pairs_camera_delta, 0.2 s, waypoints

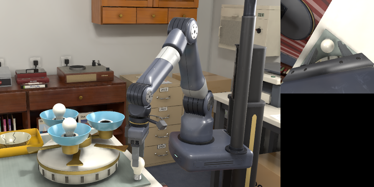R -7 219 1210, -2 97 25, -22 24 -94, 70. Base. Camera 606, 2 -97 -25

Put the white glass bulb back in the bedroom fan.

position x=-1 y=+20 z=+4 rotation rx=-0.1 ry=+0.0 rz=+0.1
